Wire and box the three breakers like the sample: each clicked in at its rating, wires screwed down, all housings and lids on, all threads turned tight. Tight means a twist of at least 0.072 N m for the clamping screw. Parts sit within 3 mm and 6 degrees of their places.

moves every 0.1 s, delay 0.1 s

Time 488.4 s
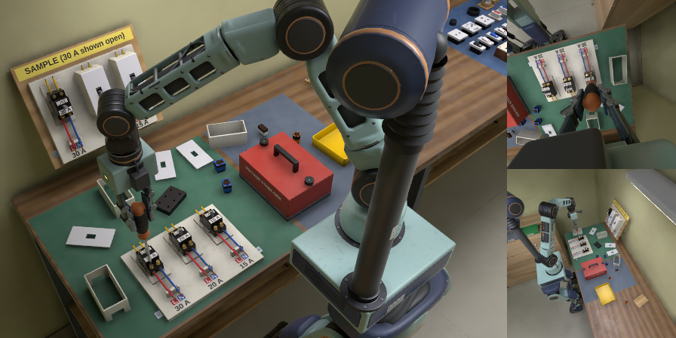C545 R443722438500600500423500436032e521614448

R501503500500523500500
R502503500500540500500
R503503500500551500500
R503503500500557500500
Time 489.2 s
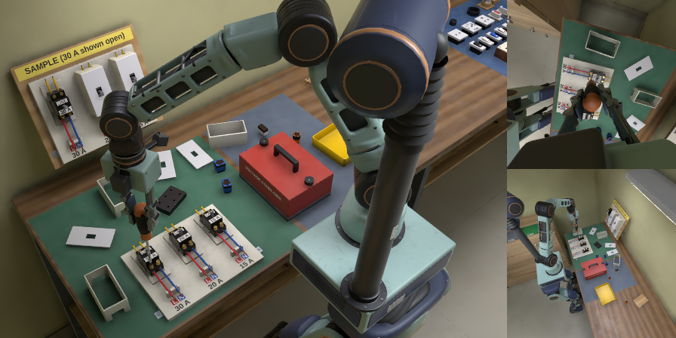C545 R444722438500600500418500558032e522612441

R501503497500559500500e500500486
R501503497499560500500
R500503496500560500500
R499503496500560500500
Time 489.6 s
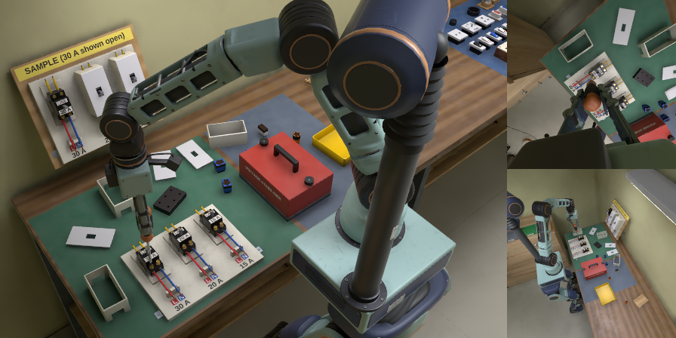C545 R445722437500600500493500600032e523612436

R499503496500559500500
R498503497499560500500
R498503498499560501500
R497503498500559500500
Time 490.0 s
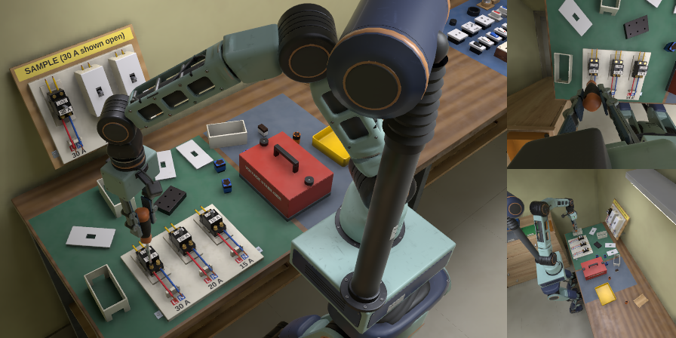C545 R444723436500600500564500576032e522613433

R497503498500560500500e497503485
R497503499500559501500
R497503500500559501500
R497503501500560501500
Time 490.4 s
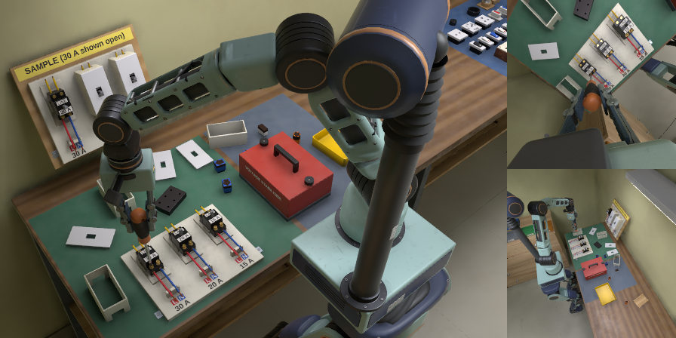C545 R443723435500600500599500489032e521614426

R497503501500560500500
R498503501500556500500
R499503501500535501500
R500502500500513501500
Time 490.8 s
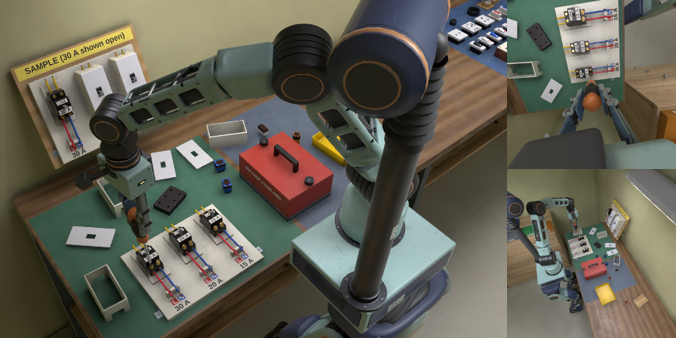C545 R442723436500600500560500420032e520616422

hold
hold
hold
R500499499500496500500
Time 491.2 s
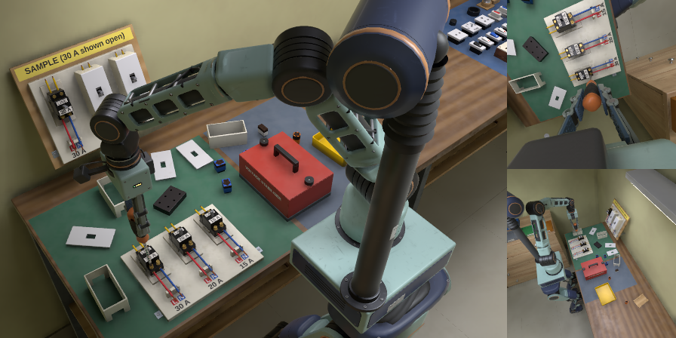C545 R442723436500600500556500417032e520616422

R500495499500489500500
R501494499500475500500
R502496499499461500500
R502499499499451500500e503497508
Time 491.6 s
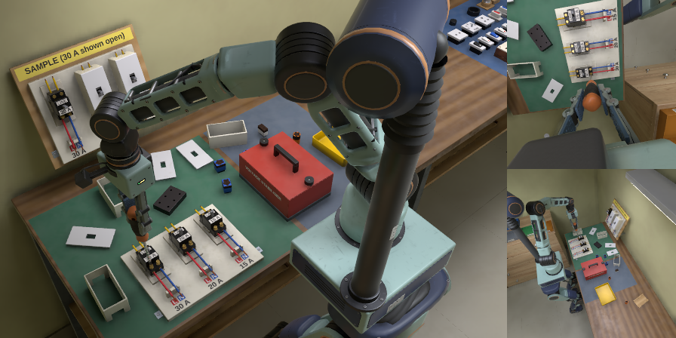C545 R442721436500600500581500442032e521614425

R502500498500445500500
R503500498500441500500
R503499500500441500500
R503499501499441499500
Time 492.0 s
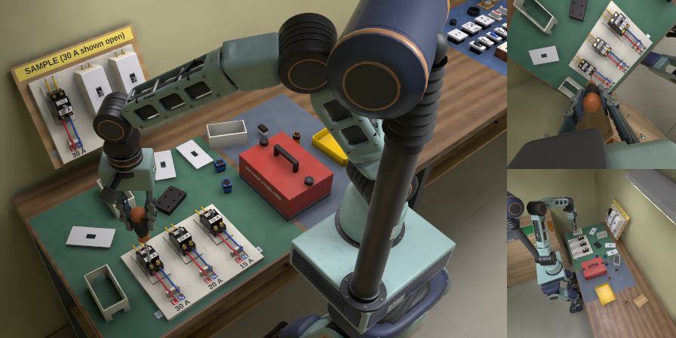C545 R443721435500600500599500512032e522613427

R503500501500441499500
R503500502500441500500
R503500502499441500500
R502500502499442500500
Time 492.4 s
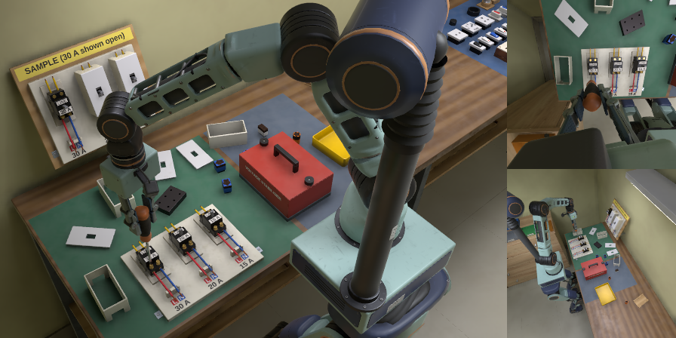C545 R445721436500600500544500590032e524612434

R500500503500441500500
R500500503500441500500
R500500503500442500500e499500506
R499500503500441500500
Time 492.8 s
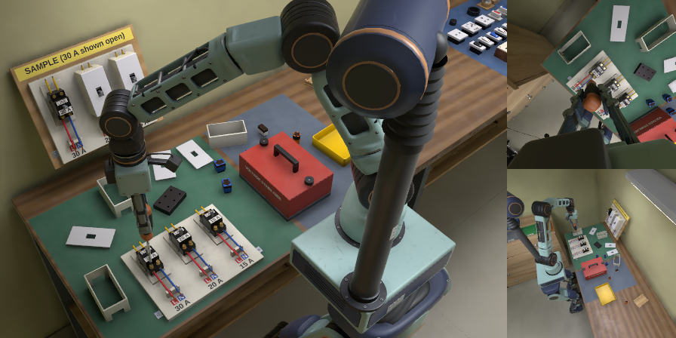C545 R445721437500600500459500591032e524612439

R498500502500441500500
R498500503500442500500
R498500502500442500500
R497500501500441500500
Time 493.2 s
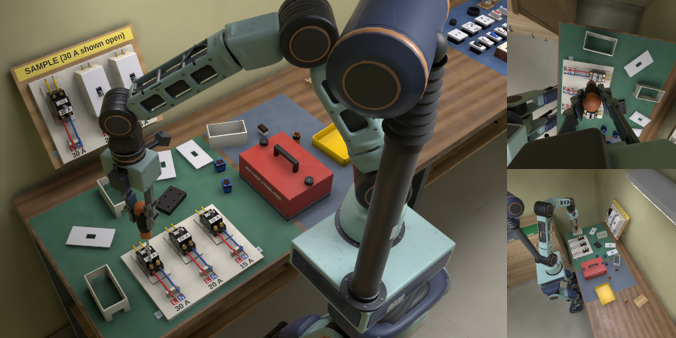C545 R444721438500600500403500526032e523612443

R497500500500441500500
R497500500500441500500
R497500500500446500500
R498500499500466500500
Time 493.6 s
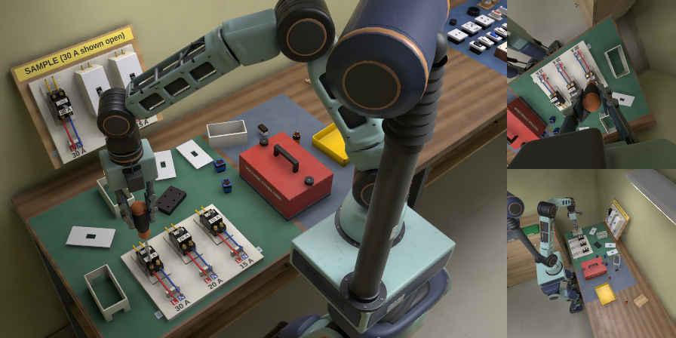C545 R443721438500600500417500444032e521613448

hold
R500499500500498500500
hold
hold
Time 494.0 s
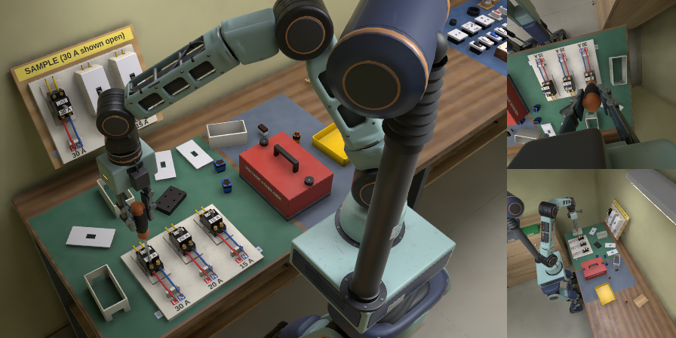C545 R442721438500600500424500435032e521613448

hold
R500502500
R500503500
R501504500500503500500
R501504500500508500500
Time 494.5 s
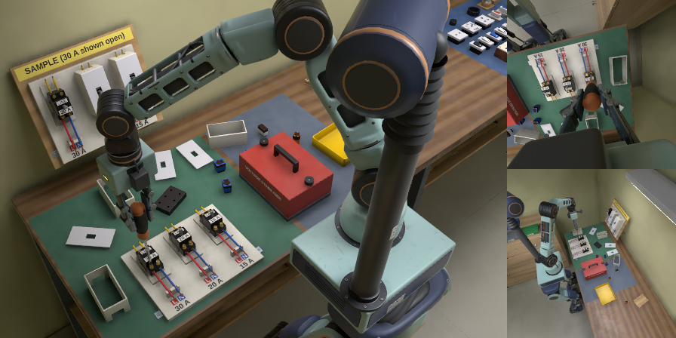C545 R442722438500600500424500435032e521614448

R501503501500523500500e500500492
R502502501500540500500
R503502500500552500500
R503502499500557500500
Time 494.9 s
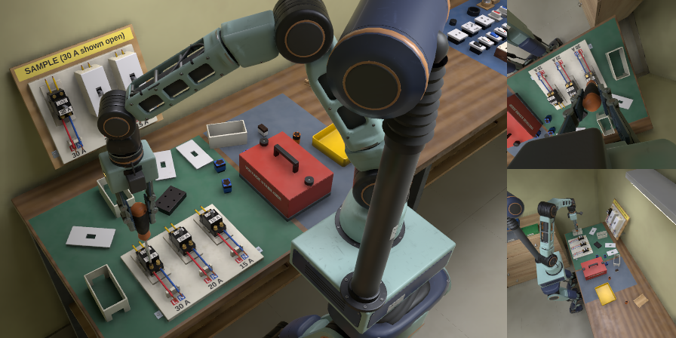C545 R443723439500600500404500473032e522613445

R503502499500559500500
R503501498500559500500
R503501498500560500500
R502501497500560500500
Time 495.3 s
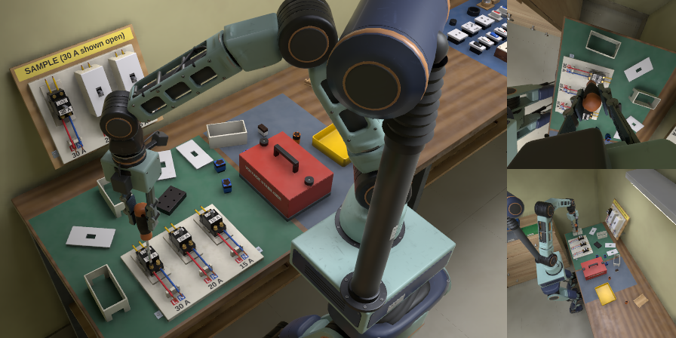C545 R444723438500600500412500547032e523612442

R501501497500559499500
R500501497500559499500
R500501497500559500500e499501486
R500501497500558500500
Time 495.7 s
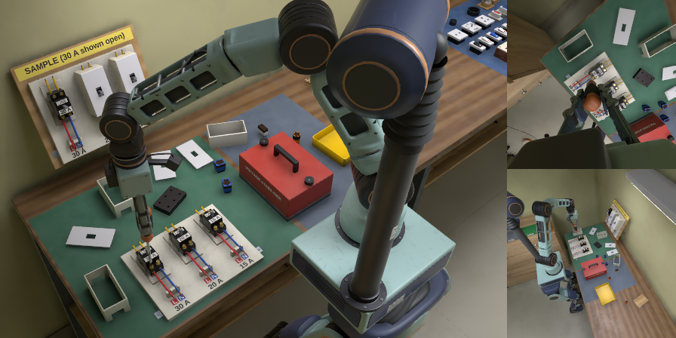C545 R445723437500600500492500600032e523612436

R499501497500559500500
R498501497500559500500
R498501498500560500500
R497501498500559500500
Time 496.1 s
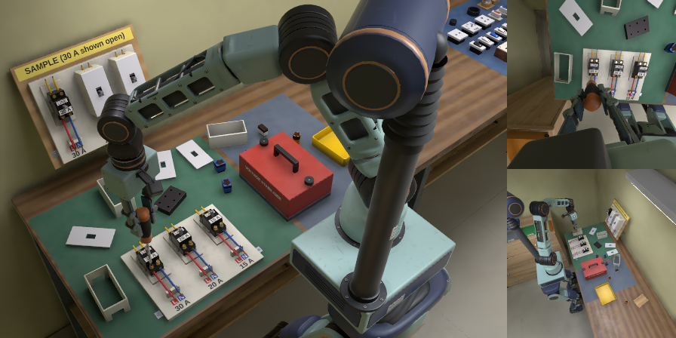C545 R444723436500600500571500570032e522613431

R497501499500559501500
R497501499500559501500
R497501500500559501500e497504485
R497501501500559500500
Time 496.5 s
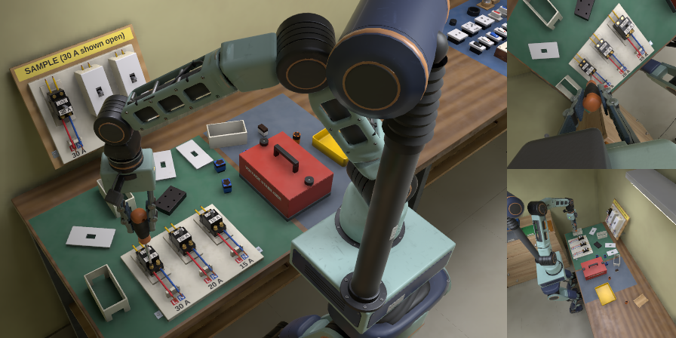C545 R443723435500600500600500501032e521614427

R497501501500560500500
R498501502500556501500
R499501501500535501500
hold
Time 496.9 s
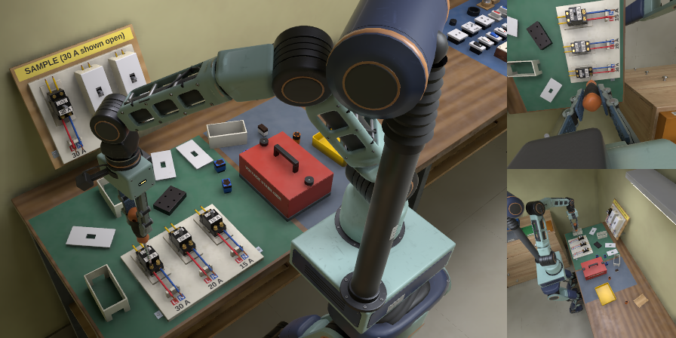C545 R442723436500600500561500421032e520616421

R499501500500502500500
hold
hold
hold
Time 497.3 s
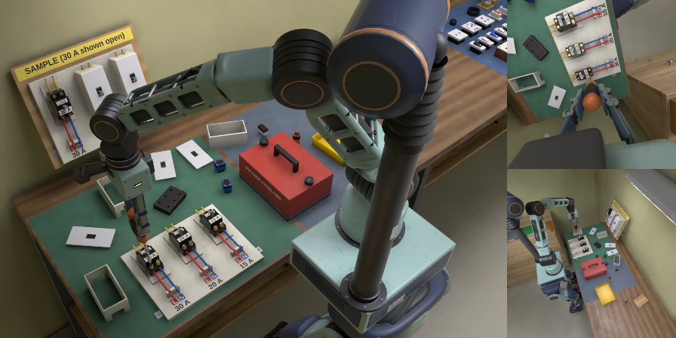C545 R442723436500600500557500418032e520616421

hold
hold
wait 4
R500501500500495500500
R501501499500491500500
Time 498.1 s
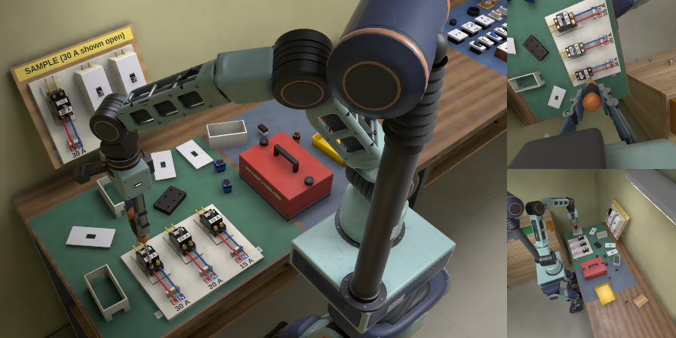C545 R442723436500600500560500420032e520616421

R501499499
R500496500
R500496501499499500500
R500498501
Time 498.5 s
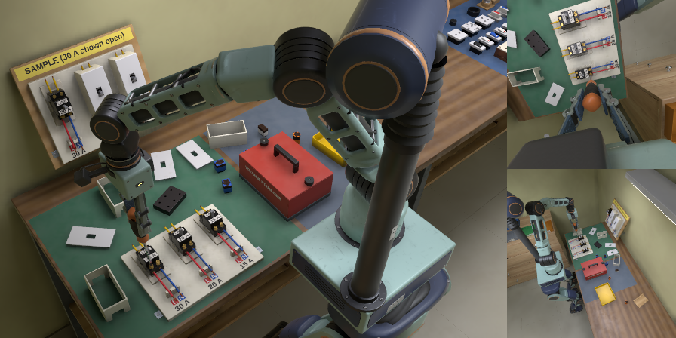C545 R442722436500600500564500423032e521615422

hold
hold
hold
Re501497509
Re501496517
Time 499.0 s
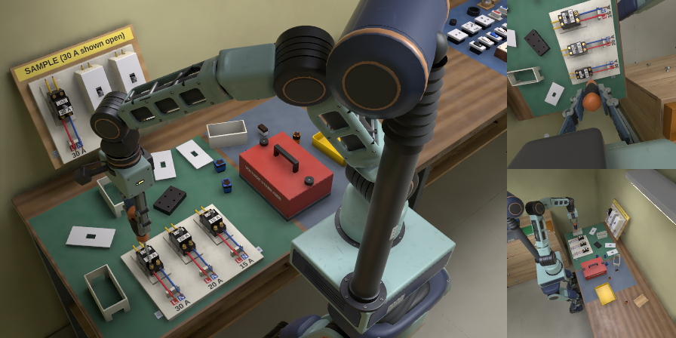C545 R442722436500600500564500423032e521615423

Re501496518
Re501497517
Re500497517
Re500498517
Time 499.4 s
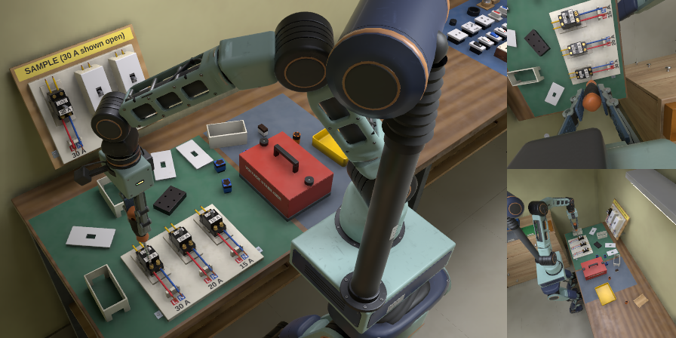C545 R442722436500600500564500423032e521614429

Re500499517
R500498500
R500494500
R500487499
